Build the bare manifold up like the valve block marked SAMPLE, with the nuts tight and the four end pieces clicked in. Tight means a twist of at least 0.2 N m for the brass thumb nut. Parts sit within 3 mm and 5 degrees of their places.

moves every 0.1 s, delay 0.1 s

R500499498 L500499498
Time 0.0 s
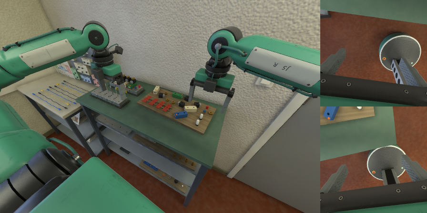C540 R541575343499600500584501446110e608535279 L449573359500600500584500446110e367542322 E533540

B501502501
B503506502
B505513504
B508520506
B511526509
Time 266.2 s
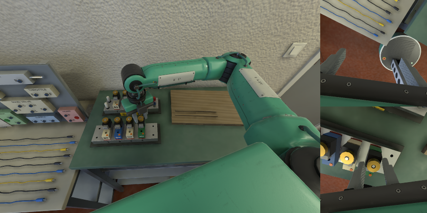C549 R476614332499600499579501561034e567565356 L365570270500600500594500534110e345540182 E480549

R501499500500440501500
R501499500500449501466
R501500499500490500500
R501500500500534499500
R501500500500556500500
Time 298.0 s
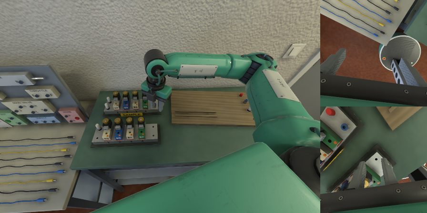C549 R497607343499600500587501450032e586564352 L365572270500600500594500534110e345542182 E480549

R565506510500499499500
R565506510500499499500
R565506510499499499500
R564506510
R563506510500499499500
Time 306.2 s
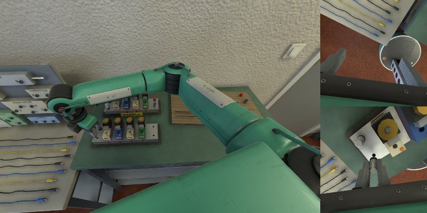C549 R425623318500600500593500464015e514570346 L366571270500600500594500534110e345541182 E480549

hold
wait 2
R502499500
R503499500
R502499500
hold
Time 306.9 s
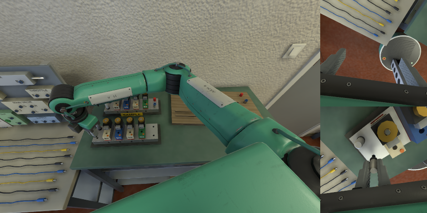C549 R425623318500600500593500464015e514570347 L366571270500600500594500534110e345541182 E480549

hold
R501502499
R502506499
R502506500
R501505500
R501504499
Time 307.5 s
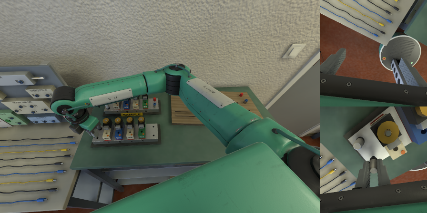C549 R425625318500600500593500464015e514571347 L366571270500600500594500534110e345541182 E480549

R501504499
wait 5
R501499499
hold
hold
R501502499
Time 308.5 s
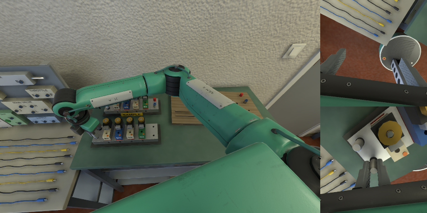C549 R425627318500600500593500464015e514572346 L366571270500600500594500534110e345541182 E480549

R502505499
R502507499
R501507499
R501509499
R501512499
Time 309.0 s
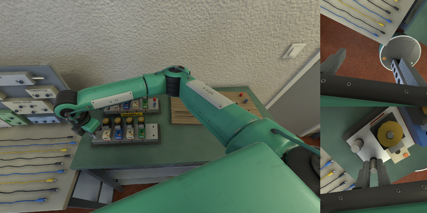C549 R425629318500600501593500464015e514573347 L366571270500600500594500534110e345541182 E480549

hold
hold
R501508498
R501505498
hold
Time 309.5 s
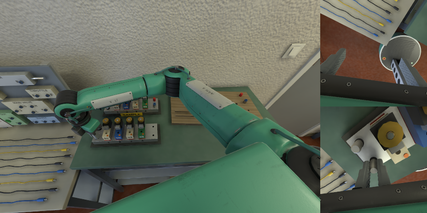C548 R425629319500600500593500463015e514573347 L365571270500600500594500534110e345541183 E480549

hold
hold
hold
R501500499
R501497499
R501496498
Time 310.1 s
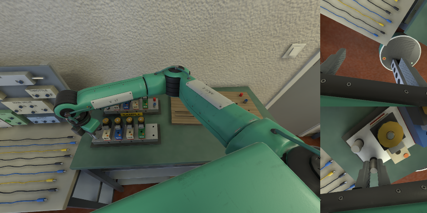C549 R425629318500600500593500463015e514573346 L365571270500600500594500534110e345541182 E480549

hold
hold
hold
R501499499
hold
hold
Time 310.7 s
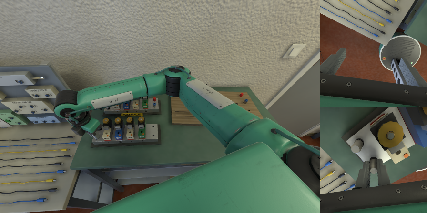C549 R425629318500600500593500463015e514573346 L366571270500600500594500534110e345541182 E480549

hold
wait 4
R501499500500500500512
hold
hold
hold
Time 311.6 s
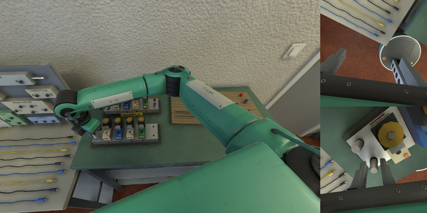C549 R425629318500600500593500463027e514573346 L366571270500600500594500534110e345541182 E480549

hold
R502492499
R502480498
R504469500
R509461503501500500504
R523463508
